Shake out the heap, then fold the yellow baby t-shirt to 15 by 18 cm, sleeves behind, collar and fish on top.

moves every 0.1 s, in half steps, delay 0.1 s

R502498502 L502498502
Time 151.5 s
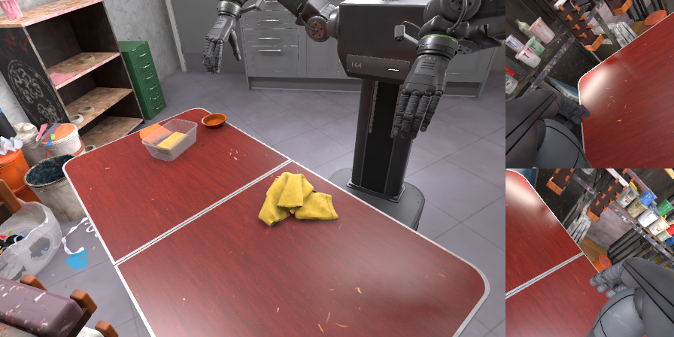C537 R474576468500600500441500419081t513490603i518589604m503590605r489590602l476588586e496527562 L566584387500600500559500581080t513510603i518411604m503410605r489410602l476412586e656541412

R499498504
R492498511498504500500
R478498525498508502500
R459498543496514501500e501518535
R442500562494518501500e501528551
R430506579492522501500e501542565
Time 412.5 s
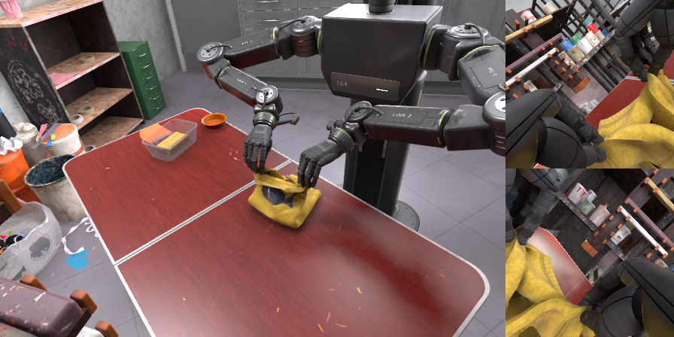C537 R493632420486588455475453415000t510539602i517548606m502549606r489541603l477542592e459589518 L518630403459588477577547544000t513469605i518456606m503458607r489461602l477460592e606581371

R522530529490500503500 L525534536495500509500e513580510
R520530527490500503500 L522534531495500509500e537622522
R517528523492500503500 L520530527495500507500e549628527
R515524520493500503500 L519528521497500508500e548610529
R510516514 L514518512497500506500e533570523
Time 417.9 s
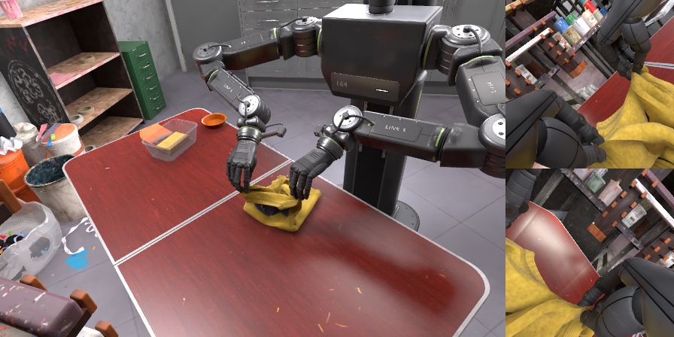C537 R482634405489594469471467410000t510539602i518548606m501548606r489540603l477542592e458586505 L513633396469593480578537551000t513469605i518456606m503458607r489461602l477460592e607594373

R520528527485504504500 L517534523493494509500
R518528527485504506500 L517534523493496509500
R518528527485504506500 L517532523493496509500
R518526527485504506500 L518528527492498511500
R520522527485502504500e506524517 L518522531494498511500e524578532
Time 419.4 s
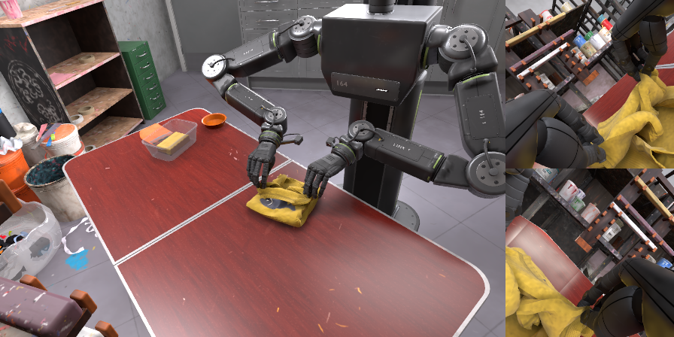C537 R493645420481583448471444422000t510540602i518548606m501548606r489540603l477542592e461599517 L522645409455583467568555549000t513469605i518456606m503458607r489461602l477460592e618625388

Le505510509
L503500505
hold
R502498500
hold
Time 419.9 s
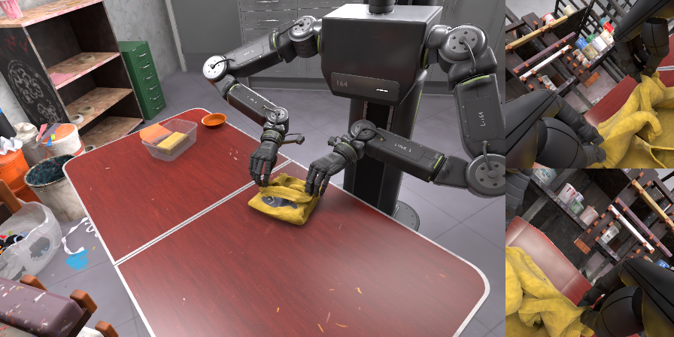C537 R494645421480582446472443423000t510540602i518548606m501548606r489540603l477542592e462600518 L523645411454582467567557548000t513469605i518456606m503458607r489461602l477460592e619627390

R502496500
R502492500 L502494500
R502486502 L504488501e503506507
R504480503 L504480503498500502500e506510511
R503478505 L503478505e508516517
R505478507 L505476505e507518519
R507480509 L507480507e509520522
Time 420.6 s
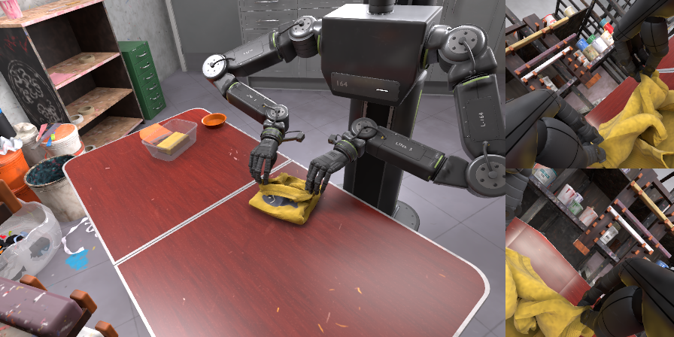C537 R494643421480582446472443423000t510540602i518548606m501548606r489540603l477542592e461599518 L523643411454582466567557548000t513469605i518456606m503458607r489461602l477460592e620628391

R510484514498500502500 L509484509498500502500e511522522
R512490516496500501500 L510490514497500506500e513522524
R515496522493500503500 L514494518497500508500e516524529
R517500525492500503500 L517498523495500507500e520526531
R517502525492500503500 L515502522495500507500e521526533
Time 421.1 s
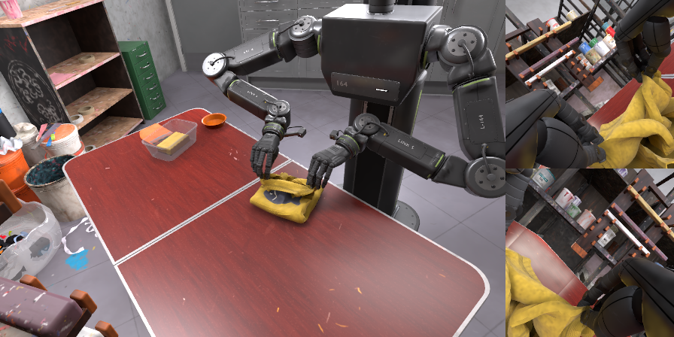C537 R495640424480581445472441424000t510540602i518548606m501548606r489540603l477542592e461598520 L525640412452581465566559547000t513469605i518456606m503458607r489461602l477460592e622632395

R517504523493500503500 L513506520495500507500e520524531
R514508518494500501500 L510510516e520522531
R510516514496500501500 L508516511497500506500e520520529
R506520511496500501500 L507520509e520518529
R507522509496500501500 L505522507497500504500e520516529
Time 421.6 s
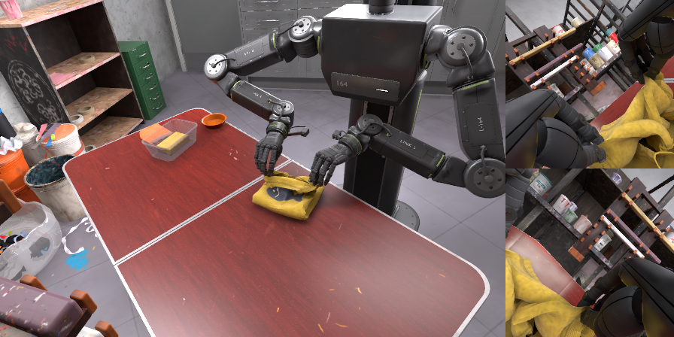C537 R498641427478578441473437427000t510540602i518548606m501548606r489540603l477542592e462600522 L527641416449578463563563546000t513469605i518456606m503458607r489461602l477460592e626637401

R505522507 L505522505e520514527
R503520505498500502500 L504520503498500502500e517512525
R502516502 L504514503498500502500e512510518
Le506506511
hold
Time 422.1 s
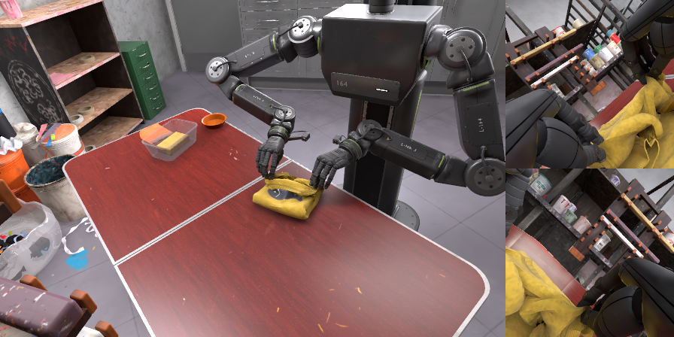C537 R498645429478577440473436428000t510540602i518548606m501548606r489540603l477542592e463603523 L527645417448577462562564545000t513468605i518456606m503458607r489461602l477460592e630640406

hold
hold
R502498500 L500500500
R500498498 L498500498 B499500500
R497498493 L497500493 B497500500
R494498489 L494498489 B494500500
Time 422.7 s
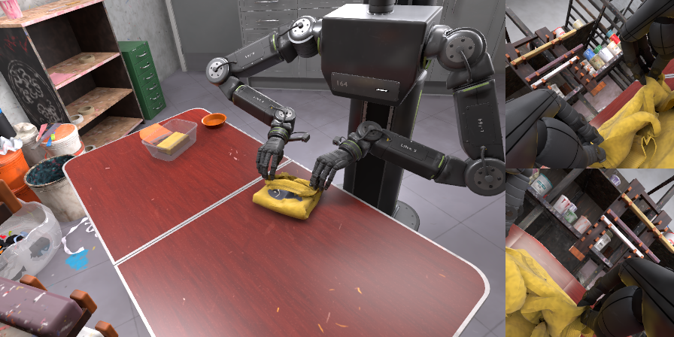C537 R498646429478577440474436428000t510540602i518548606m501548606r489540603l477542592e463603522 L527646417448576462562565544000t513468605i518456606m503458607r489461602l477460592e630640407

R490498484 L490498484 B491500500
R487498480 L487498480 B489500500
R481498475 L484498473 B487500500
R480498471 L480498469 B486500500
R478498469 L479498467 B485500500
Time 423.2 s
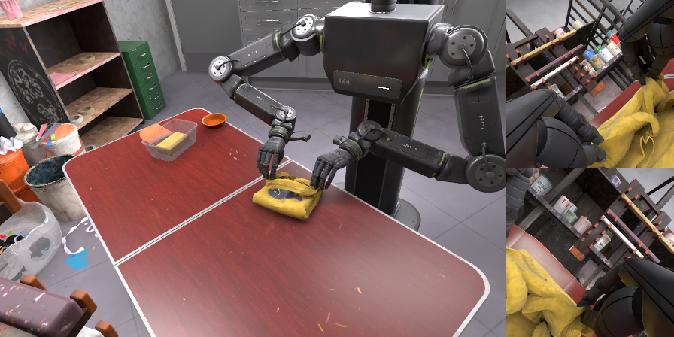C537 R499646429478577440474436428000t510540602i518548606m501548606r489540603l477542592e466603525 L528646417448576462562565544000t513468605i518456606m503458607r489461602l477460592e632640409

R477498466 L477498466 B484500500
R477498466 L477498464 B484500500
R477498466 L477498466e483488481 B485500500
R477498466 L477498466 B485500499
R478500469e495492477 L478498469 B486500499
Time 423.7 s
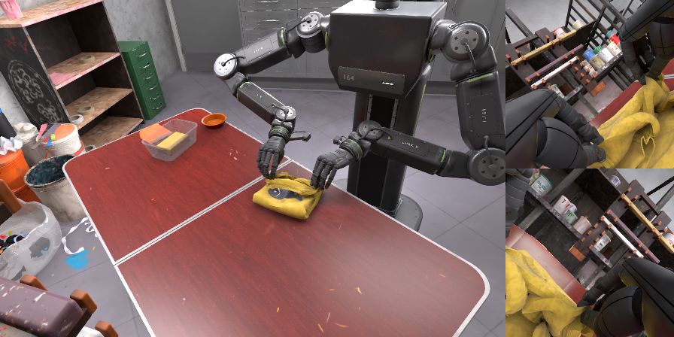C537 R499646429478577440474436428000t510540602i518548606m501548606r489540603l477542592e470602528 L528646417448576462562565544000t513468605i518456606m503458607r489461602l477460592e634638413

R482498473 L482498473 B488500500
R485498478 L485498478 B490500500
R487500480 L487500480 B492500500
R490498486 L492500487 B495500500
hold
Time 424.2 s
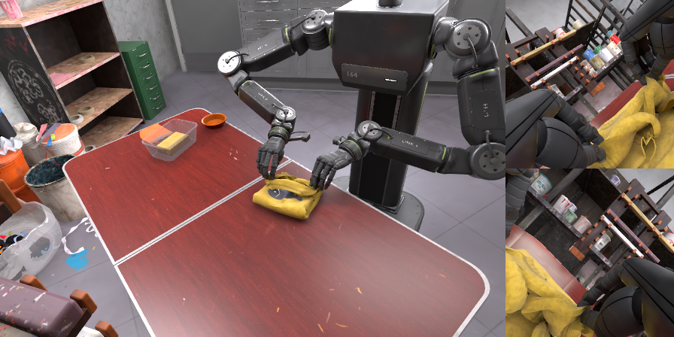C537 R499646429478577440473436428000t510540602i518548606m501548606r489540603l477542592e473601530 L527646417448576462562565544000t513468605i518456606m503458607r489461602l477460592e635636415

hold
hold
R502498500
L502498500
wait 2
R502492500 L502492500
R502484502498500502500 L502484502500500502500
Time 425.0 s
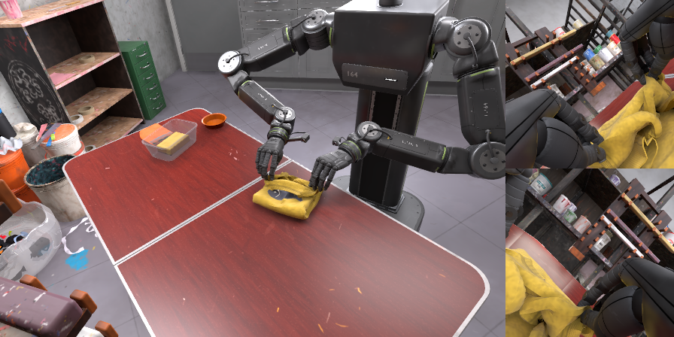C537 R498646428478577440473436428000t510540602i518548606m501548606r489540603l477542592e473601530 L527646416448576462562565544000t513468605i518456606m503458607r489461602l477460592e635636415

R503476505 L504478503
R503474505496500501500 L503474505497500504500
R505474507496500501500 L505474507
R507476509494500501500 L507476507497500504500
R510482514494500501500 L508482511497500506500
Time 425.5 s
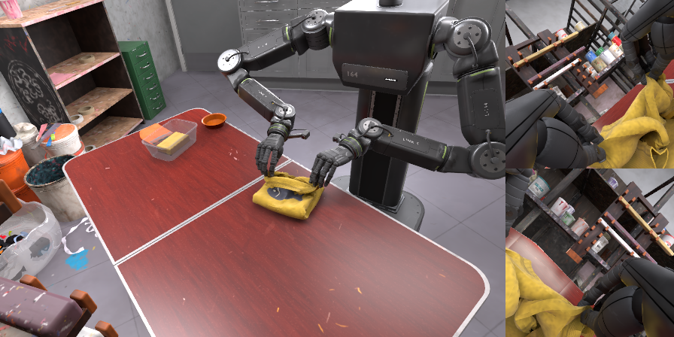C537 R498642429477576439474435429000t510540602i518548606m501548606r489540603l477542592e473600531 L527642417447575462561566544000t513468605i518456606m503458607r489461602l477460592e635636415

R514490518492500503500 L512488514495500507500
R519498523489500504500 L515496520493500509500
R522502527489500504500 L517500525493500509500
R521504525489500504500 L517504525493500509500
R517506523492500503500 L514508518495500507500
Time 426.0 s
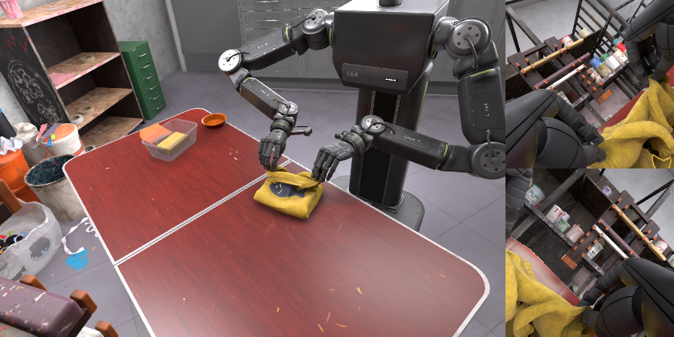C537 R501640432476572435475430433000t510540602i518548606m501548606r489540603l477542592e474601533 L529640419443572459558570542000t513468605i518456606m503457607r489461602l477460592e636637417

R514512516 L510514514495500505500
R510518514494500501500 L509520509497500506500
R506524511 L507524507e509504505
R507528509496500501500 L505526505497500504500e507502505
R503526507 L504526503
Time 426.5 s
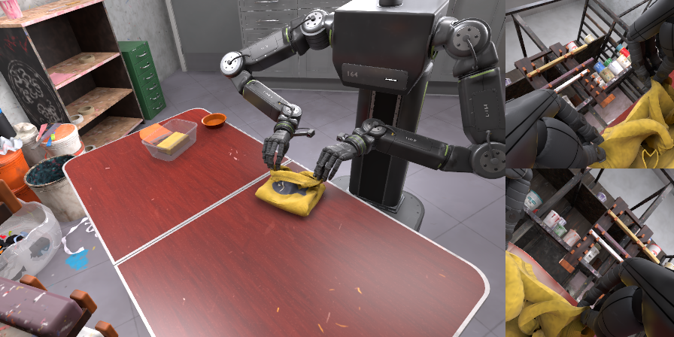C537 R503643435475568431476427436000t510540602i518548606m501548606r489540603l477542592e475604535 L531643422441568457555573540000t513468605i518456606m503457607r489461602l477460592e639639420

R503524505498500502500 L502524502
R502516502 L502516502500500502500
hold
hold
hold
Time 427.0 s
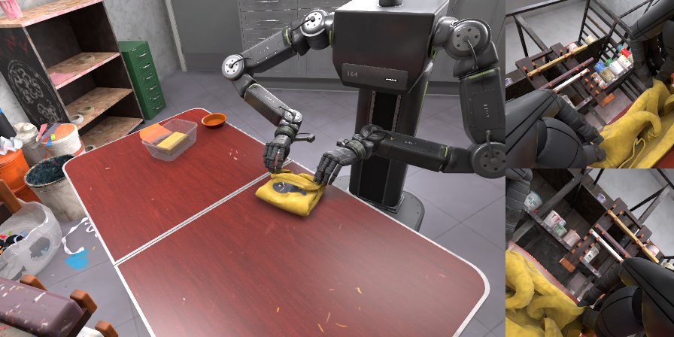C537 R503647436474567430477426437000t510540601i518548606m501548606r489540603l477542592e476606535 L531647422440567457554574539000t513468604i518456606m503457607r489461602l477460592e640639420

L502500500
hold
Lt505463478
Rt506519489i499485493m503491495r500504500l499503500 Lt503472486i498517492m501509494r500496501l499496501
Rt503500499i499497498m502500498r500511500l499509501 Lt501492496i499501498m500496497r499489501l500492501
Rt502485503i499507500m502506499r500514500l500512500 Lt500507500i500489500m500487500r499485501l499482501
Rt502483503i498508500m502507499r500509500l500510500 Lt500510500i500489499m499488499r501490500l500487499
Rt502482503i499509500m502507500r500507500l501505499 Lt500512501i500489499m499490499r501492499l500493499
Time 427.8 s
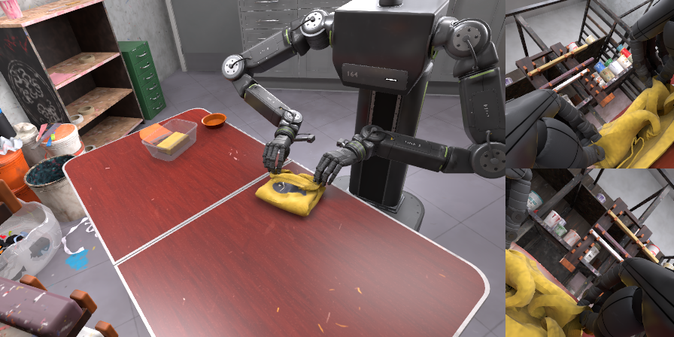C537 R503647436474567430477426437001t511536602i518549605m502550605r489549602l476549592e476606535 L531647422440567457554574539002t513467603i518453606m504452606r488453603l476452593e640639421

Rt501491501i500504500m501503500l500505500 Lt500506501i500495500m500496499r501495499l501497499
Rt500498500i500501500 Li500499500m500500499
Rl500503500 Lm500501500
Ri500499500 Lt500499500l500499500
Rt500501500 Li500501500
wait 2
